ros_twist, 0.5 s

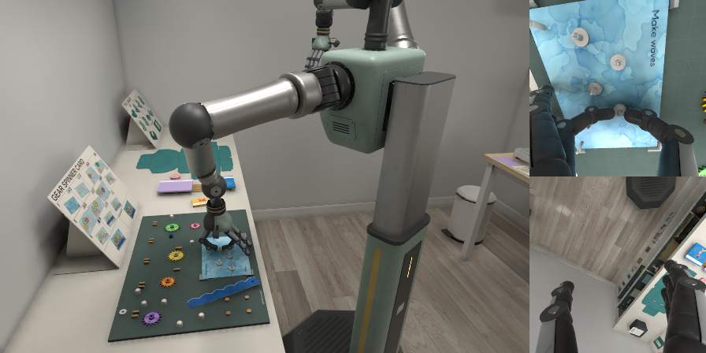R 557 -404 487, 0 0 -100, 0 100 0, 126, tips 0 -75 145, 23 74 147, 0 74 147, -23 74 147. L 279 415 19, -3 -3 -100, 70 71 -4, 11, tips 0 17 129, 23 -91 138, 0 -11 130, -23 -95 136. Base. Camera -521 987 744, 65 -63 -42, -69 -72 1

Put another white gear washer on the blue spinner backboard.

right_twist: {linear: {x: 0.000, y: 0.000, z: 0.000}, angular: {x: 0.00, y: 0.00, z: 0.00}}
right_gripper: {position: 0.126}
right_thumb: {thumb_x: 0.000, thumb_y: 0.000, thumb_z: 0.000}
right_index: {index_x: 0.000, index_y: 0.000, index_z: 0.000}
right_middle: {middle_x: 0.000, middle_y: 0.000, middle_z: 0.000}
right_ring: {ring_x: 0.000, ring_y: 0.000, ring_z: 0.000}
left_twist: {linear: {x: 0.000, y: 0.000, z: -0.008}, angular: {x: 0.00, y: 0.00, z: 0.00}}
left_gripper: {position: 0.000}
left_thumb: {thumb_x: 0.000, thumb_y: 0.000, thumb_z: 0.000}
left_index: {index_x: 0.000, index_y: 0.000, index_z: 0.000}
left_middle: {middle_x: 0.000, middle_y: 0.000, middle_z: 0.000}
left_ring: {ring_x: 0.000, ring_y: 0.000, ring_z: 0.000}
cmd_vel: {linear: {x: 0.000, y: 0.000}, angular: {z: 0.000}}
